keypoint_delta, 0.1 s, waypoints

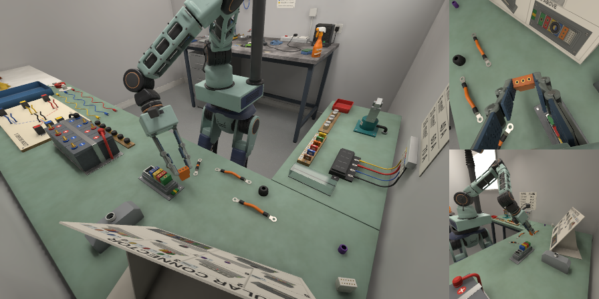R -155 427 459, 39 78 -49, -79 0 -61, 34. Base. Camera 1406, -3 62 78, 100 4 0

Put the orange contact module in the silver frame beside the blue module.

R386494546506500518534500520 B500499500
